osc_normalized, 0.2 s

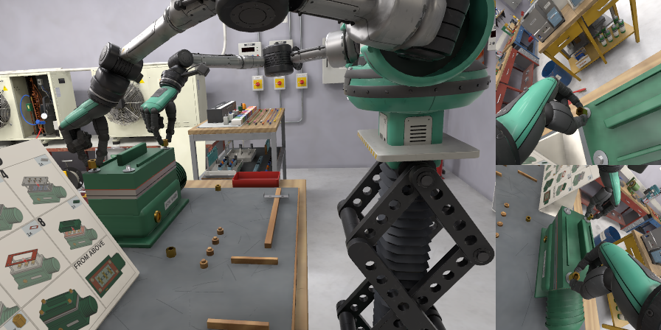R 578 -18 205, -1 -1 -100, 46 89 -1, 4, tips 15 34 124, 16 60 125, 7 44 67, -10 40 59, -21 40 54. L 660 186 203, 0 0 -100, -100 -5 0, 4, tips 15 -33 124, 16 -60 125, 7 -44 67, -9 -40 60, -21 -40 54. Base. Camera 214 852 374, 16 -95 -27, -99 -15 -6

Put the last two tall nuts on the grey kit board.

[-0.005, 0.001, 0.019, 0.000, 0.000, 0.000, 1.00, 0.000, 0.000, 0.000, 0.000, 0.000, 0.000, 0.000, 0.001, -0.011, 0.000, 0.005, -0.010, -0.002, 0.005, -0.007, -0.006, 0.000, 0.017, 0.000, 0.000, 0.000, 1.00, 0.000, 0.000, 0.000, 0.000, 0.000, 0.000, 0.000, -0.001, -0.011, 0.000, -0.007, -0.004, 0.000, -0.002, -0.008, 0.000, 0.000, 0.000]
